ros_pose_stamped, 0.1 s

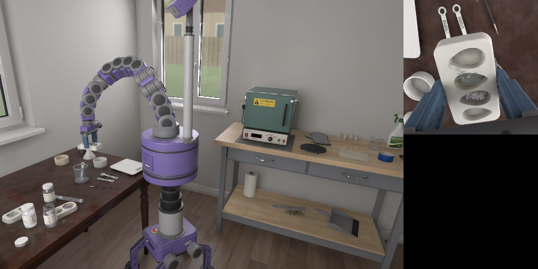R 390 -297 239, 0 1 -100, 78 62 1, 67. Base. Camera 736 1269 820, -57 -76 -32, -80 59 4
pose: {position: {x: 0.3899, y: -0.2974, z: 0.2395}, orientation: {x: -0.433, y: -0.901, z: -0.005, w: 0.004}}
gripper: {position: 0.0667}
base: {forward: 0.0000, left: 0.0000, turn_left: 0.000}

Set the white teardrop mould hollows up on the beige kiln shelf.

pose: {position: {x: 0.3891, y: -0.2955, z: 0.2411}, orientation: {x: -0.433, y: -0.901, z: -0.005, w: 0.003}}
gripper: {position: 0.0571}
base: {forward: -0.0280, left: 0.0433, turn_left: 0.000}
